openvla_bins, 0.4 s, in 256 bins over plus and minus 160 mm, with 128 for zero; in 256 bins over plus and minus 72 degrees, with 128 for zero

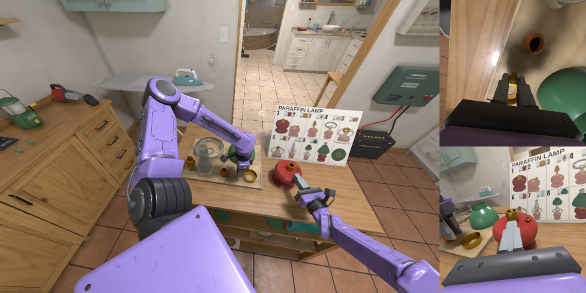R 341 137 672, -17 -65 74, 99 -12 12, 0. L 100 128 750, 0 70 72, -6 -72 69, 21. Base. Head 57 46. Camera 688, 0 -70 -72

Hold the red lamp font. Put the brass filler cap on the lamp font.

128 128 128 128 128 128 1 166 109 109 128 108 108 0 128 128 128 128 128
